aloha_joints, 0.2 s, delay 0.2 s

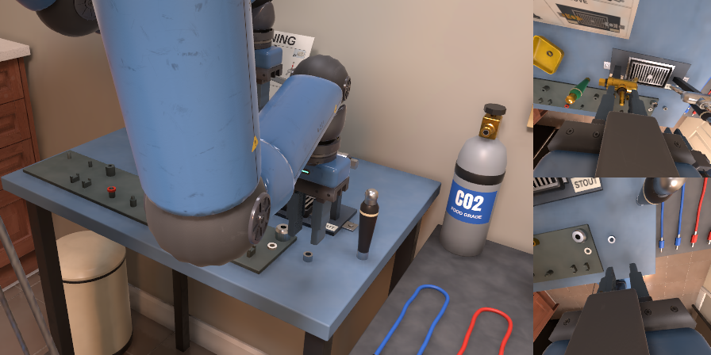R joints -11 6 93 0 -99 11, 466 -140 927, 0 0 -100, 1 -100 0, 28. L joints -14 39 56 0 -96 14, 642 80 1009, 0 0 -100, 0 -100 0, 28. Torso joints 831. Base. Camera -143 -435 1360, 76 46 -46, 54 -84 4
[-0.237, 0.685, 0.986, -0.002, -1.672, 0.239, 0.30, -0.195, 0.103, 1.622, -0.001, -1.725, 0.189, 0.29, 0.831, 0.000, 0.000, 0.000]

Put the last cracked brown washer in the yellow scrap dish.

[-0.237, 0.685, 0.968, -0.002, -1.653, 0.239, 0.30, -0.195, 0.103, 1.622, -0.001, -1.725, 0.189, 0.29, 0.831, 0.000, 0.000, 0.000]
